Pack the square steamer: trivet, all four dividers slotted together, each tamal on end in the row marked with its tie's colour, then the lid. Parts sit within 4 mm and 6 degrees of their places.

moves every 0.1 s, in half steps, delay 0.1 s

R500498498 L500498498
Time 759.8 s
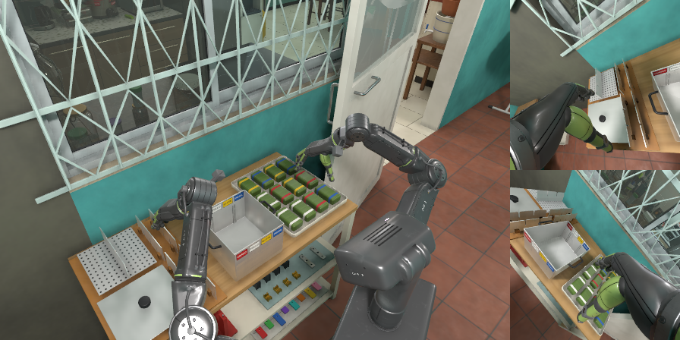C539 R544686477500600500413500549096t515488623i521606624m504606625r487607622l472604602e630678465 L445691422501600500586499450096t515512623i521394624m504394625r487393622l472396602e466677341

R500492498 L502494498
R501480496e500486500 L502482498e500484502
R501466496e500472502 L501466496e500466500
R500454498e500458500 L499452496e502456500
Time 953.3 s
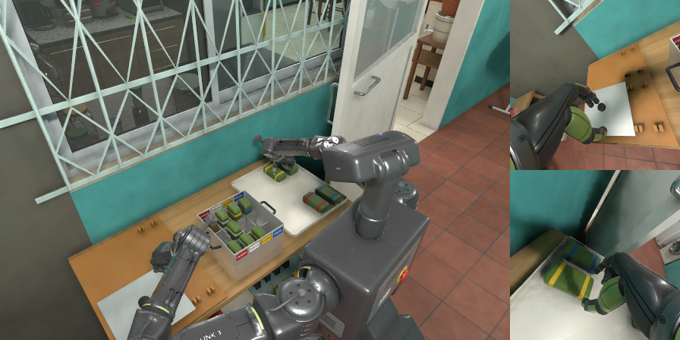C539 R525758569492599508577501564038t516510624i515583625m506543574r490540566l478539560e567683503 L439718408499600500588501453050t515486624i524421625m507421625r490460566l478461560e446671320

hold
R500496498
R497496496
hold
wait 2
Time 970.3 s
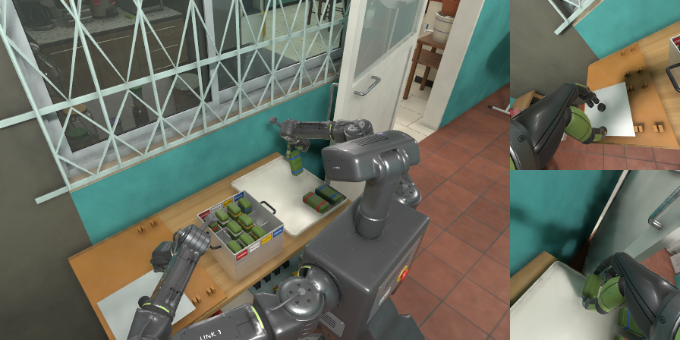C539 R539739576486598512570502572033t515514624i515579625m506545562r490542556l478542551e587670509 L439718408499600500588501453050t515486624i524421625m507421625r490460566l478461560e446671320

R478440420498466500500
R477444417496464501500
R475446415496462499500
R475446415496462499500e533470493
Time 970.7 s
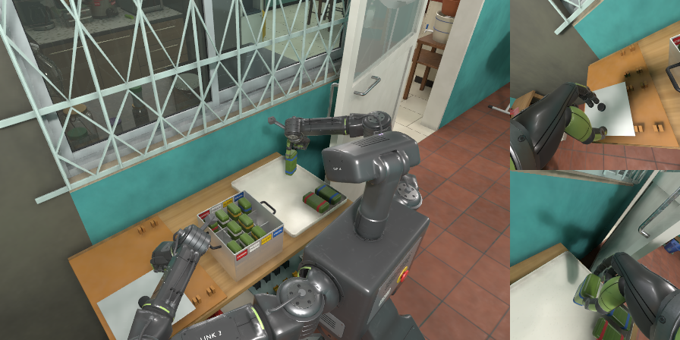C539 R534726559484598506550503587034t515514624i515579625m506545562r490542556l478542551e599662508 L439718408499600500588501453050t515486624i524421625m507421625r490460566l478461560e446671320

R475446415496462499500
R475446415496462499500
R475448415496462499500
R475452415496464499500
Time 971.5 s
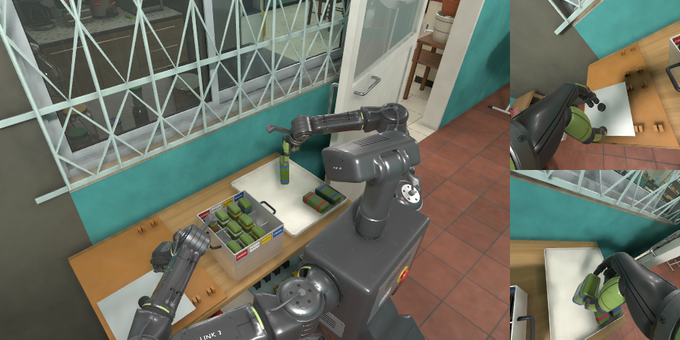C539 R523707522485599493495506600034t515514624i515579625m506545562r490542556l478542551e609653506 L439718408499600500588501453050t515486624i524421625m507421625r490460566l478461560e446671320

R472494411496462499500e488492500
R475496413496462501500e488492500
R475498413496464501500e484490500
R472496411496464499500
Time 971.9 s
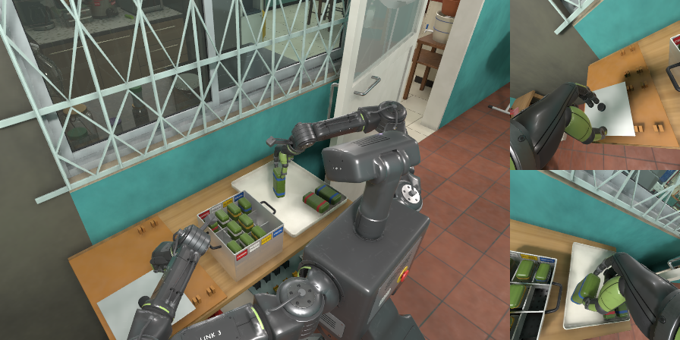C539 R518707502488598487468509594034t515514624i515579625m506545562r490542556l478542551e606651506 L439718408499600500588501453050t515486624i524421625m507421625r490460566l478461560e446671320

R472498411496462499500
R475498415496464501500
R478498422496470501500
R482498434498478500500e465486495
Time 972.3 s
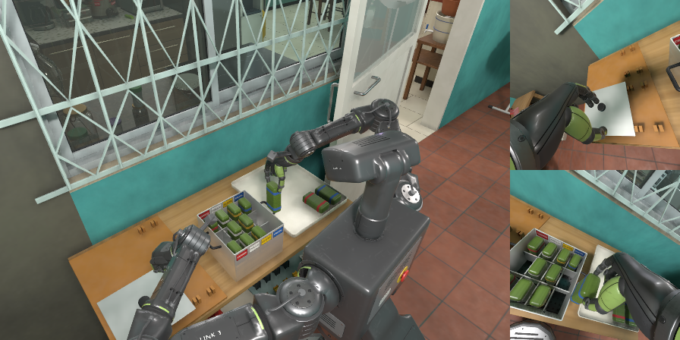C539 R512707483493598482444511582034t515514624i515579625m506545562r490542556l478542551e600650506 L439718408499600500588501453050t515486624i524421625m507421625r490460566l478461560e446671320

R486498448498486500500e469484495
R491498465
R495496479
R498498490
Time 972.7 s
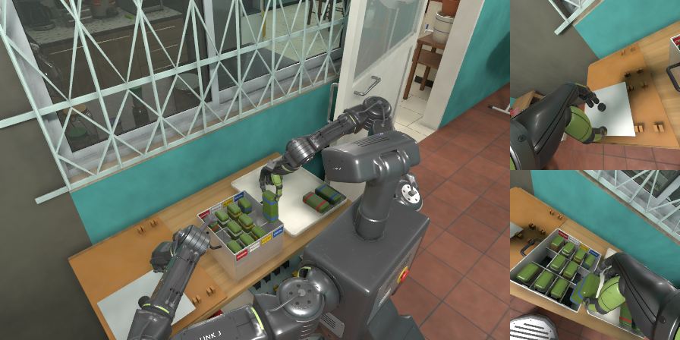C539 R509707473495598480437512577034t515514624i515579625m506545562r490542556l478542551e593647505 L439718408499600501588501453050t515486624i524421625m507421625r490460566l478461560e446671320

hold
hold
hold
hold
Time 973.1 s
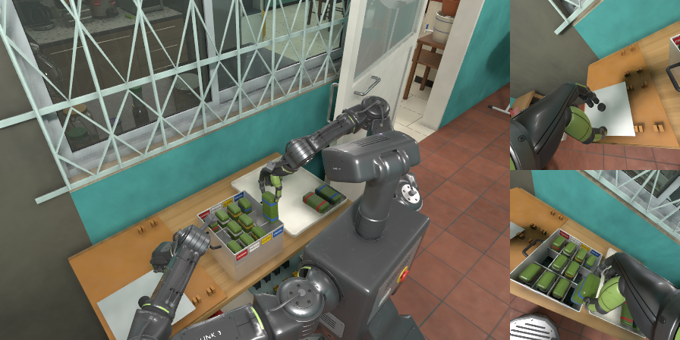C539 R509707472495598480437512577034t515514624i515579625m506545562r490542556l478542551e591647505 L439718408499600500588501453050t515486624i524421625m507421625r490460566l478461560e446671320

R504496499500498500500
R504498499
hold
hold
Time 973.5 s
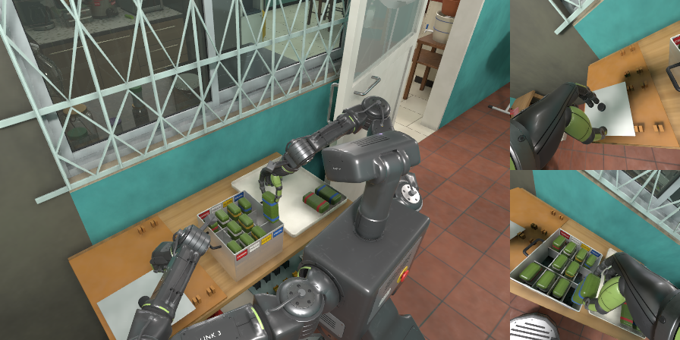C539 R509707472495598480436512576034t515514624i515579625m506545562r490542556l478542551e592647505 L439718408499600500588501453050t515486624i524421625m507421625r490460566l478461560e446671320

hold
R502504500500502502500
R502514500
R502528498498502502500
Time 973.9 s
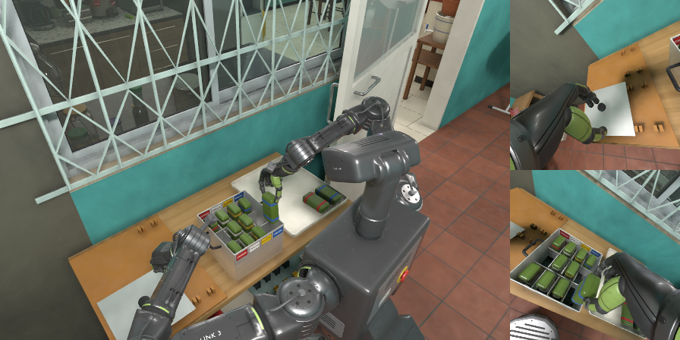C539 R509708472494598480437512577034t515514624i515579625m506545562r490542556l478542551e592647505 L439718408499600501588501453050t515486624i524421625m507421625r490460566l478461560e446671320

R500540498
R500556498500502502500
R500564498
R502570498e483532507
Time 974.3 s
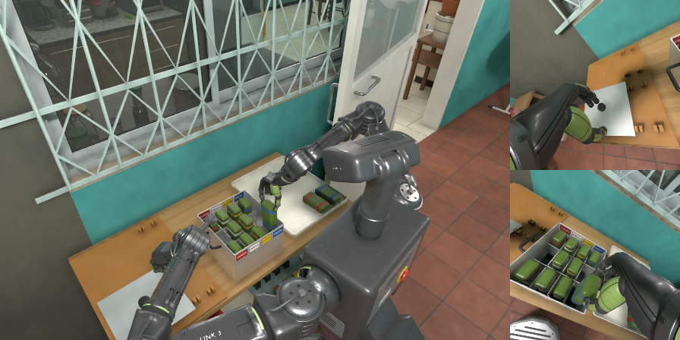C539 R509719472493598480438511577034t515514624i515579625m506545562r490542556l478542551e590652506 L439718408499600500588501453050t515486624i524421625m507421625r490460566l478461560e446671320

R502570500e485534506
R502562500e487536506
R502552500t502509499e486532504
R502538498e490524503
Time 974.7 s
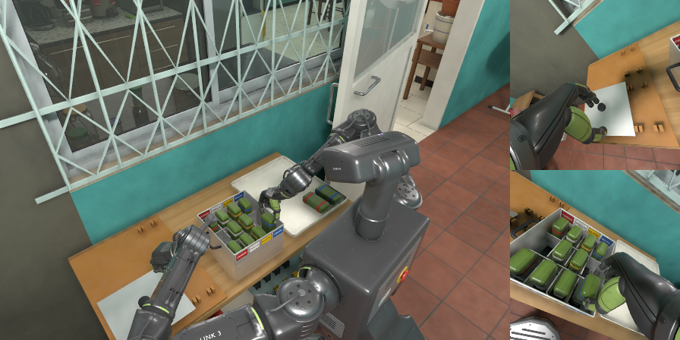C539 R509733472493598480438512577033t515514624i515579625m506545562r490542556l478542551e586660508 L439718408499600500588501453050t515486624i524421625m507421625r490460566l478461560e446671320

R502526500e496516503
R502516500e498510502
R502508500t500507500i500494500e500506502
Rt500502500i500498500e498502500
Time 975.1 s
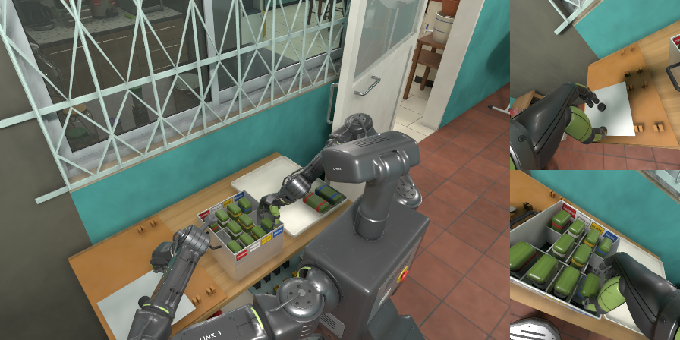C539 R508739471493598480438511577033t517514624i515578625m506545562r490542556l478542551e584664508 L439718408499600501588501453050t515486624i524421625m507421625r490460566l478461560e446671320

R502504502500500500500t499499500i500501500
Rt499497500i500504500
Rt500497500
hold
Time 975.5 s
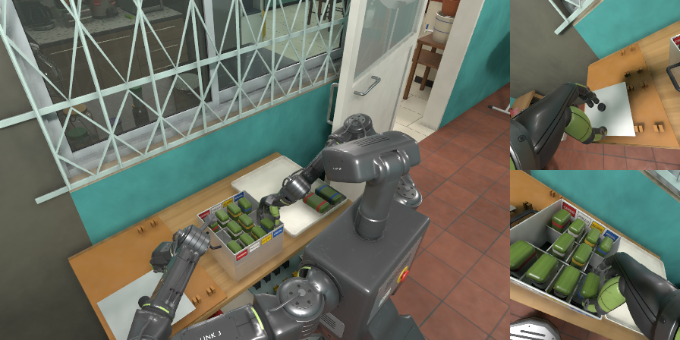C539 R508740472493598480438511577038t516511624i515581625m506545562r490542556l478542551e584664508 L439718408499600500588501453050t515486624i524421625m507421625r490460566l478461560e446671320

hold
hold
R502498498
R500498498t498506500i500495500m500498512r500498510l501497508
hold
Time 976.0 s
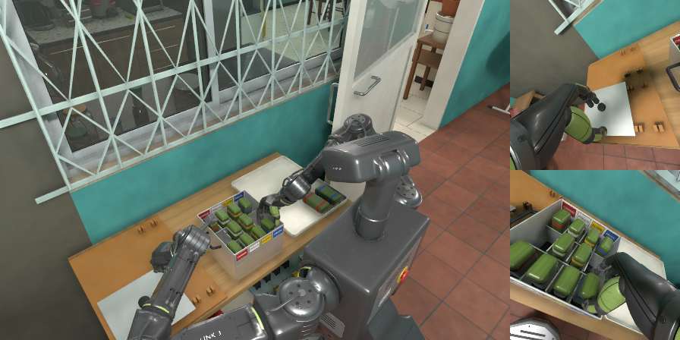C539 R508739472493598480438511577040t516509624i515582625m506545563r490542556l478542551e584664508 L439718408499600500588501453050t515486624i524421625m507421625r490460566l478461560e446671320

Rt499501500i500495500
Rt500502500i500498500
Rt501507500i501494500m500500498r500500499l500501499
Rt501511499i501492499m500500497r500500497l501500497
R502496500m500500497l501500497
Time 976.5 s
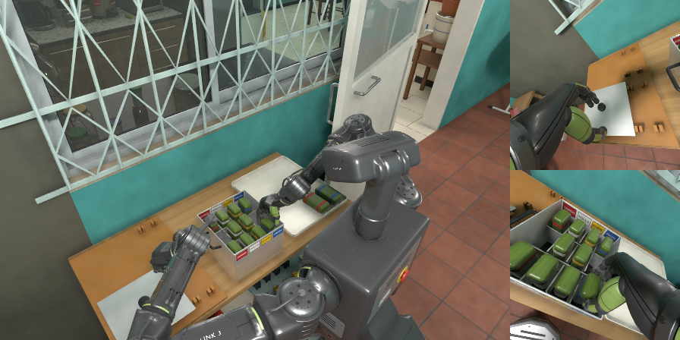C539 R508739471493598480438511577035t515511624i515579625m506543574r490540566l479539559e584664508 L439718408499600501588501453050t515486624i524421625m507421625r490460566l478461560e446671320

R502494500t501510499i501491499m500500497r500500497l501500497
R502490500m500500497r500500497
R504490499m500500497l500500498
R508494501m500500497r500500497l500500498
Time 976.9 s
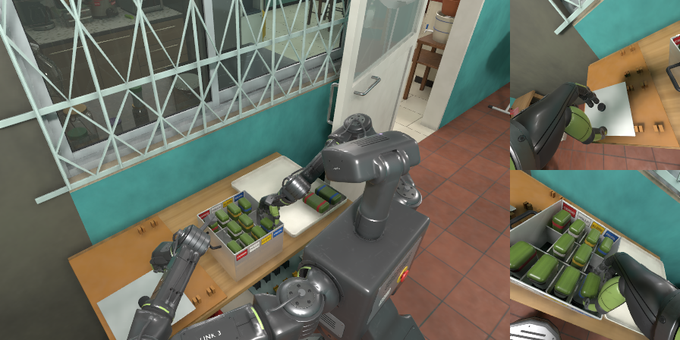C539 R508739471493598480438511577033t515513624i515579625m506543569r490540562l479539555e584664508 L439718408499600500588501453050t515486624i524421625m507421625r490460566l478461560e446671320

R506502501
R504506499m500500497r500501497l500501498
R502504500
Rt500506499i500493499
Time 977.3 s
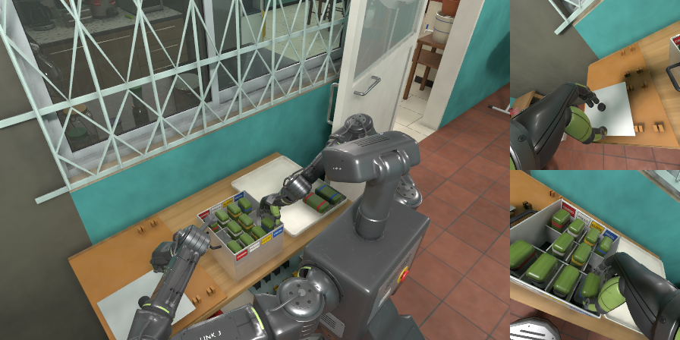C539 R509739472493598480438511577033t515514624i515578625m506543566r490540559l479540553e585665508 L439718408499600501588501453050t515486624i524421625m507421625r490460566l478461560e446671320

Rt500502500i500498500m500500501r500500501l500500501
Rt500499500i500501500m500500502r500499501l500499501
Rt500497500i500504500r500499501
hold
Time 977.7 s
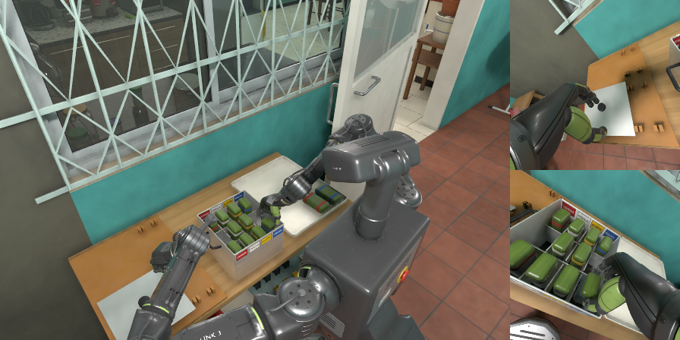C539 R509739472493598480438511577035t515512624i515580625m506543566r490540559l478540553e585665508 L439718408499600501588501453050t515486624i524421625m507421625r490460566l478461560e446671320

hold
hold
Rt500499500
Rt500498500
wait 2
R502496498
R504492497
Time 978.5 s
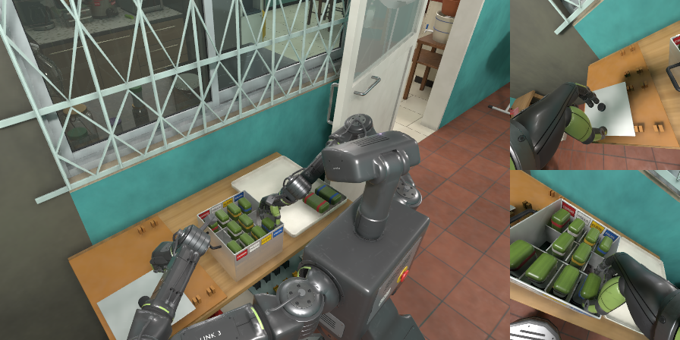C539 R509739472493598480438511577038t515510624i515582625m506543567r490540559l478539553e585665508 L439718408499600500588501453050t515486624i524421625m507421625r490460566l478461560e446671320

R504486499t501498500
R502482500
R504470501500502500500
R509460505500504500500t500502500i501501500m500500501r500500501l501500501
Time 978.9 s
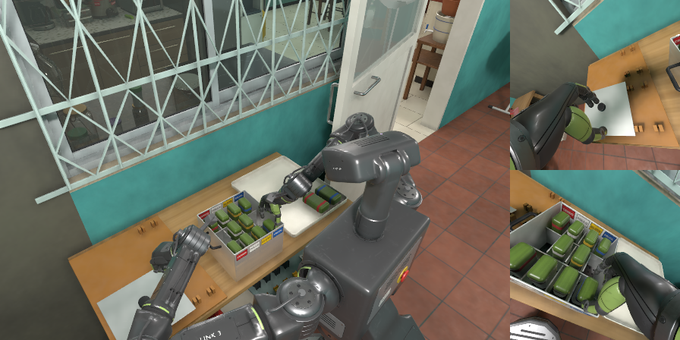C539 R509736472493598480438511577040t516508624i515582625m506543567r490540559l478539553e585663508 L439718408499600501588501453050t515486624i524421625m507421625r490460566l478461560e446671320

R518456513500510500500t499502500i500501500m500500504r500500503l500500503e524472498
R532458521502518500500t499502500m500500505r500500504l500500503e530474497
R546468533502526500500m500500505l500499503e542482498
R557480542502532498500m500500504r500500502l501499502
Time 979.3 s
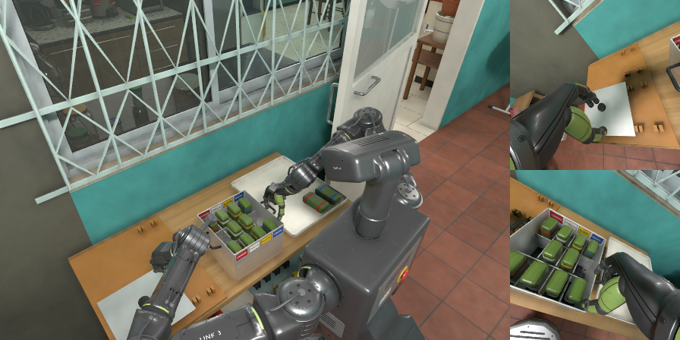C539 R514728475491598482446511583039t515510624i515583625m506543571r490540562l478539556e590658508 L439718408499600501588501453050t515486624i524421625m507421625r490460566l478461560e446671320

R564490547502536498500r500500502l501500502
R566496549502536498500r500500502
R566498549504536497500l500500501
R564498549504538497500r500500502l500500501e552506494
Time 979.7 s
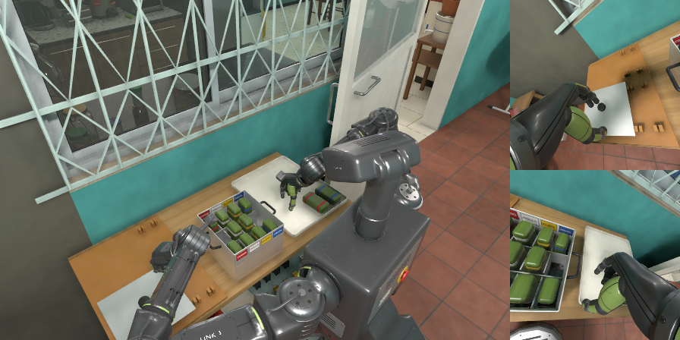C539 R527726486488598485470510595038t515510624i515583625m506543574r490540565l479539558e603659508 L439718408499600501588501453050t515486624i524421625m507421625r490460566l478461560e446671320

R564498547504538497500l500500501e551504492
R564498547504536497500e551508490
R564500547502536498500e553512488
R564500547502538498500
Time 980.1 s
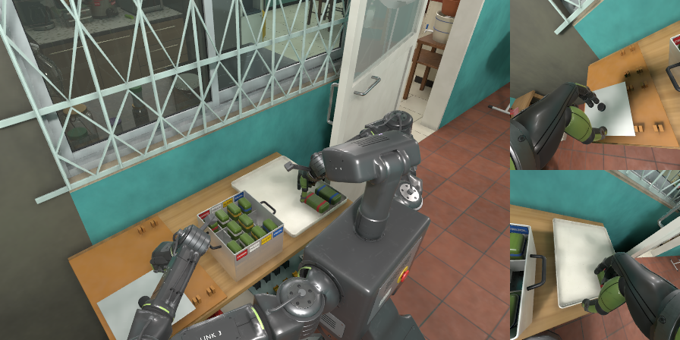C539 R540726497487599491497508600038t515510624i515583625m506543574r490540566l479539559e615660506 L439718408499600501588501453050t515486624i524421625m507421625r490460566l478461560e446671320

R562508545504538497500
R557516542504538497500
R548532535504536497500
R541546530504536497500
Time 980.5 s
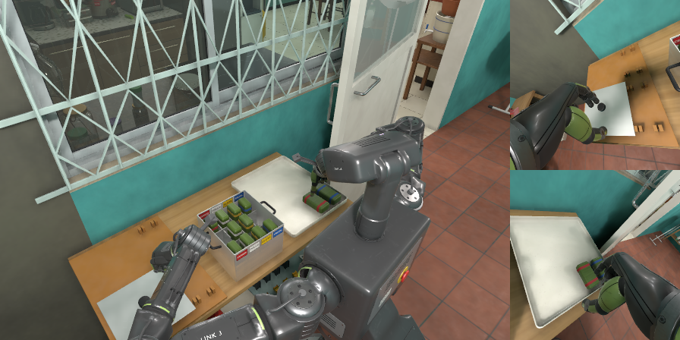C539 R553729507486599497526507596038t515510624i515583625m506543574r490540566l479539559e624664503 L439718408499600500588501453050t515486624i524421625m507421625r490460566l478461560e446671320

R536558527504536497500
R532564525504538497500e481514509
R530566524504538499500e477514510
R530566524504536499500e485524508
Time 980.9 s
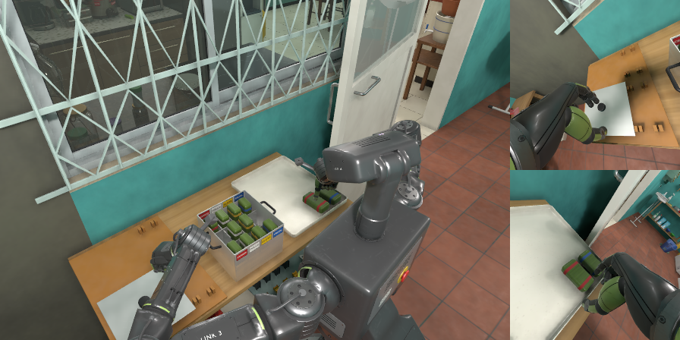C539 R560742514488599503552504585038t515510624i515583625m506543574r490540566l479539559e624668504 L439718408499600500588501453050t515486624i524421625m507421625r490460566l478461560e446671320

R530562522502532498500e487534506
R527552518502530498500
R520538513502522500500
R511522508502514500500
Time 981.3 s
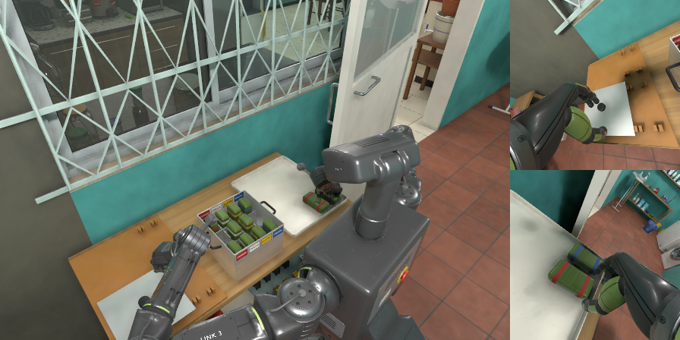C539 R566755519491599507571502571038t515510624i515583625m506543574r490540566l479539559e620674506 L439718408499600500588501453050t515486624i524421625m507421625r490460566l478461560e446672320

R507510503
hold
hold
hold
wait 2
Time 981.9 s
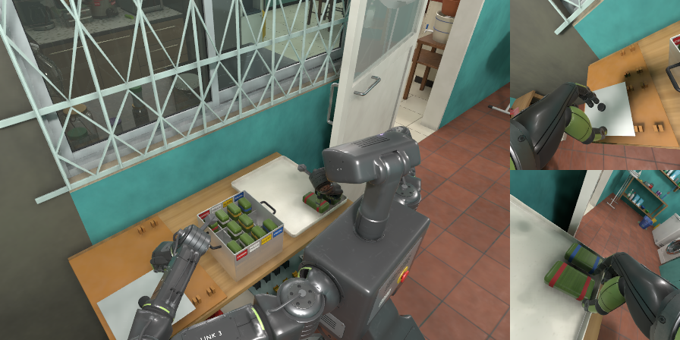C539 R567758519491599508573501568038t515510624i515583625m506543574r490540566l479539559e619675506 L439718408499600500588501453050t515486624i524421625m507421625r490460566l478461560e446671320

R500498498
hold
R500498498
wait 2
R500504500
R502512498
R502520498498500500500
R502526500e498522498
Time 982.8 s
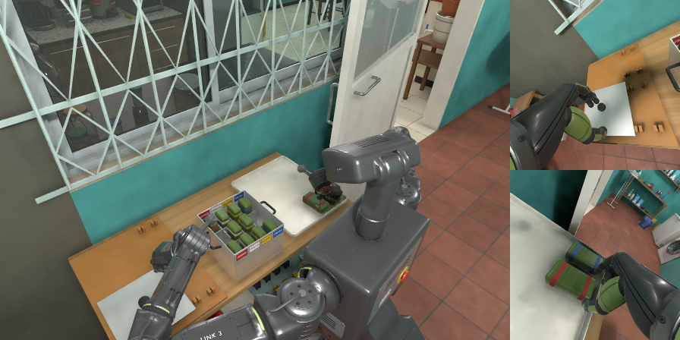C539 R567759519491599507573501568038t515510624i515583625m506543574r490540566l479539559e619676506 L439718408499600500588501453050t515486624i524421625m507421625r490460566l478461560e446671320

R502528500
R502526500
R500520498
R500510498
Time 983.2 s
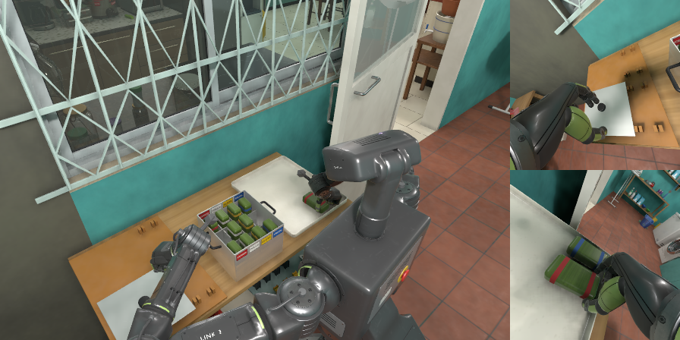C539 R567765519491599506574502568038t515510624i515583625m506543574r490540566l479539559e618680506 L439718408499600500588501453050t515486624i524421625m507421625r490460566l478461560e446671320

R502504500
R502500500
hold
Rt500505500i500495500
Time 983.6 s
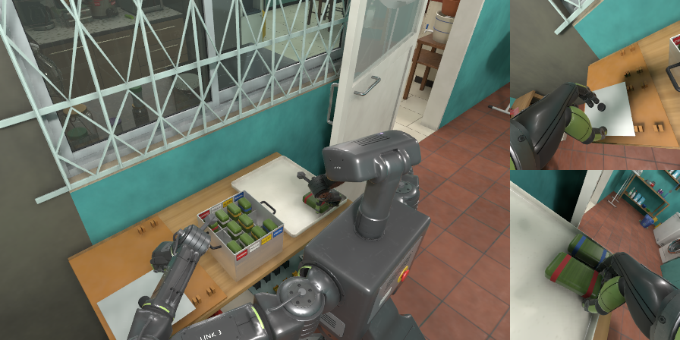C539 R567767519491599507574502568038t515510624i515583625m506543574r490540566l479539559e617680506 L439718408499600500588501453050t515486624i524421625m507421625r490460566l478461560e446671320

hold
Rt500505500i500495500
Rt500502500i500497500
Rt500507500i501493500m500500498r500501498l500501498
Rt500509499i501492499m500500497r500500497l501500497
Rt501510499i501491499m500500497l501500497
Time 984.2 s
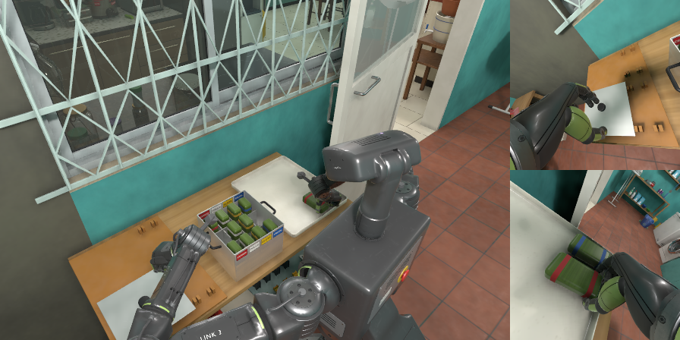C539 R567767519491599507574502568034t515513624i515579626m506543573r490540565l479539558e617680506 L439718408499600500588501453050t515486624i524421625m507421625r490460566l478461560e446671320

Ri501491499m500500497r500500497l501501497
Rm500500497r500500497l501500498
Rm500500497r500500497l500500498
Rm500500497r500500497l500500498
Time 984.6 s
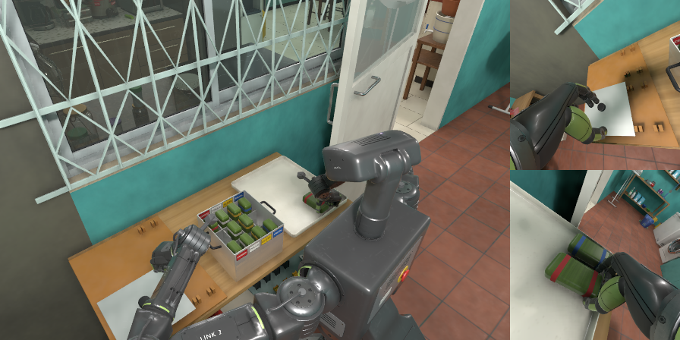C539 R567767519491599507574502568032t515514624i515579625m506543569r491540561l480539555e617680506 L439718408499600500588501453050t515486624i524421625m507421625r490460566l478461560e446671320

R500496498
R500490498m500500497r499501497l500501498
R500480500
R502464500
